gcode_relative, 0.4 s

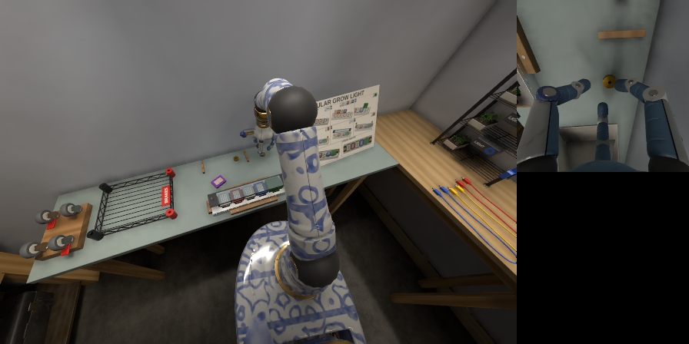R 575 34 62, -1 0 -100, 93 -37 -1, 41, tips 0 -29 147, 24 14 146, -24 14 146. Base. Camera 12 140 673, 57 -9 -81, -15 -99 0

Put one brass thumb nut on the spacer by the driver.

G91 G1 X7.6 Y-0.7 Z-14.5 A0.1 B0.0 C1.8 S41.7
